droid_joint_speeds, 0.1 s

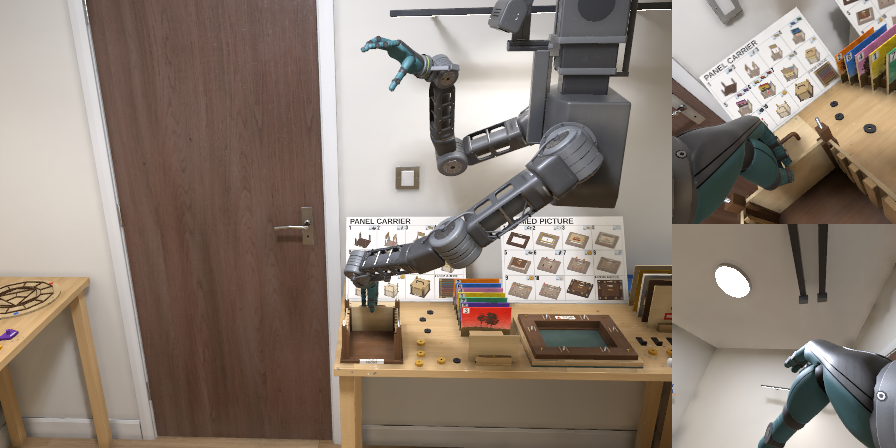R joints 61 7 -34 119 19 -56 50, 503 92 834, 53 77 -34, 48 6 88, 96, tips 15 -12 123, 21 106 124, 4 106 125, -13 107 122. L joints 49 14 -74 47 100 -50 -76, 545 23 98, -3 -5 -100, -4 100 -5, 1, tips 15 -39 125, 21 -56 126, 4 -54 125, -13 -53 121. Torso joints 655. Base. Camera 241 1653 992, 23 -91 -35, -97 -24 -3

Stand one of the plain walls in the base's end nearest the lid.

[0.00, 0.00, 0.00, 0.00, 0.00, 0.00, 0.00, 0.00, 0.000, 0.000, 0.000, 0.000, 0.000, 0.000, 0.000, 0.000, 0.000, 0.000, 0.000, 0.000, -0.02, 0.00, 0.00, -0.01, 0.00, 0.01, -0.01, 1.00, 0.000, 0.035, 0.006, 0.003, -0.011, 0.013, 0.000, -0.011, -0.004, 0.000, 0.000, 0.000, 0.000, 0.000, 0.000, 0.00]
